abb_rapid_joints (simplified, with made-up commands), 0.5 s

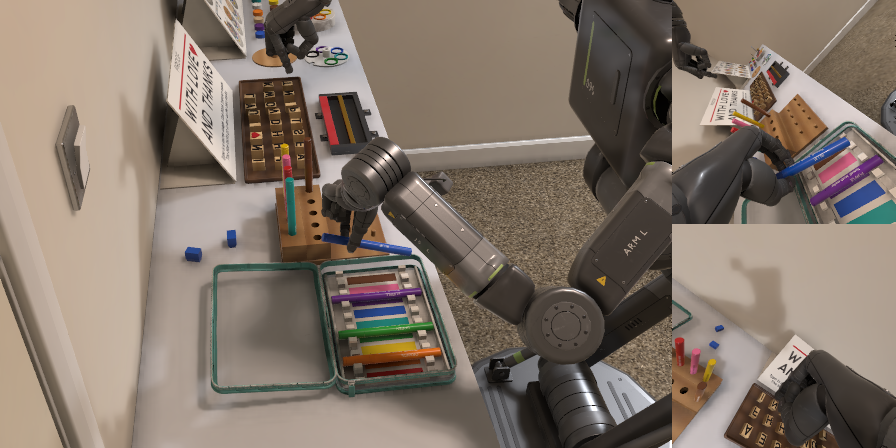R joints 122 50 -118 98 -100 56 -130, 564 -253 252, 0 0 -100, 100 5 0, 0, tips 21 44 80, 18 47 124, 6 44 75, -10 40 67, -22 39 60. L joints 47 27 -34 99 70 -87 -45, 482 92 115, 16 1 -99, -5 100 0, 9, tips 15 -34 124, 24 -58 126, 7 -58 125, -10 -43 56, -22 -42 51. Torso joints 278. Base. Camera 573 1014 851, -6 -79 -61, -100 8 -1
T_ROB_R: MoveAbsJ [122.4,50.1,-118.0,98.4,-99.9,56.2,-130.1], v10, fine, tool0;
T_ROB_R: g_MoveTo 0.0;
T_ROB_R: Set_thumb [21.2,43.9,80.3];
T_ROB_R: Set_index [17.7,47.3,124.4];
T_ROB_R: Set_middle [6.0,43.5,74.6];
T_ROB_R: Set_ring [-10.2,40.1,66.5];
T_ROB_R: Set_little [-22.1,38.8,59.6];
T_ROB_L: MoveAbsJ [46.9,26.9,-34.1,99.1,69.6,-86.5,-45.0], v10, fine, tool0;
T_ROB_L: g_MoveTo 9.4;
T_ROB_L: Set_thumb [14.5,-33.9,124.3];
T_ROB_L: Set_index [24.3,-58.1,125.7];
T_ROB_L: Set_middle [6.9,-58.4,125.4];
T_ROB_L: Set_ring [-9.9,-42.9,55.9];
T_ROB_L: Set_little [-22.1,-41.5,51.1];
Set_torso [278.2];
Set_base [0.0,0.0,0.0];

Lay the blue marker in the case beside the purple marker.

T_ROB_R: Set_thumb [21.4,44.6,80.3];
T_ROB_R: Set_index [17.3,47.9,124.1];
T_ROB_R: Set_middle [6.0,43.5,74.5];
T_ROB_R: Set_ring [-10.4,39.9,67.0];
T_ROB_R: Set_little [-21.6,38.7,60.3];
T_ROB_L: MoveAbsJ [43.3,30.6,-32.4,89.9,77.2,-89.2,-52.0], v200, fine, tool0;
T_ROB_L: g_MoveTo 0.0;
T_ROB_L: Set_thumb [15.6,-43.8,121.6];
T_ROB_L: Set_index [23.1,-52.1,123.8];
T_ROB_L: Set_middle [6.5,-54.4,123.7];
T_ROB_L: Set_ring [-10.0,-42.3,55.9];
T_ROB_L: Set_little [-21.4,-40.7,51.9];
Set_base [0.2,-0.1,0.0];
